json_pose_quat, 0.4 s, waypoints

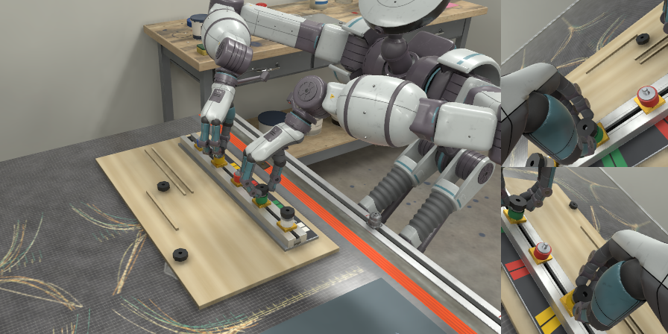R 690 -100 92, 2 2 -100, 87 49 3, 23, tips 21 37 153, 34 81 154, 9 80 154. L 692 126 91, 3 2 -100, -100 9 -3, 23, tips 21 -35 153, 34 -80 154, 9 -78 154. Base. Camera 1296 1041 806, -45 -73 -52, -85 52 1
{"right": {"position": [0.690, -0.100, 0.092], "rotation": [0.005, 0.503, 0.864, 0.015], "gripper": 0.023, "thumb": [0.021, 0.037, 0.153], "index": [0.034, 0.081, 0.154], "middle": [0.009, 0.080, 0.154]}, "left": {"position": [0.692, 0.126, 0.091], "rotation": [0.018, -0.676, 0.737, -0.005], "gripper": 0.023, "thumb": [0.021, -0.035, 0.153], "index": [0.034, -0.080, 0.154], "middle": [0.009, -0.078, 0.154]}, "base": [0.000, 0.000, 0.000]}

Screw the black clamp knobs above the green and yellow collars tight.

{"right": {"position": [0.690, -0.097, 0.092], "rotation": [0.014, 0.771, 0.636, 0.011], "gripper": 0.009, "thumb": [0.024, 0.052, 0.149], "index": [0.032, 0.073, 0.152], "middle": [0.008, 0.072, 0.151]}, "left": {"position": [0.693, 0.126, 0.091], "rotation": [0.009, -0.414, 0.910, -0.016], "gripper": 0.009, "thumb": [0.022, -0.051, 0.149], "index": [0.033, -0.071, 0.152], "middle": [0.009, -0.072, 0.152]}}
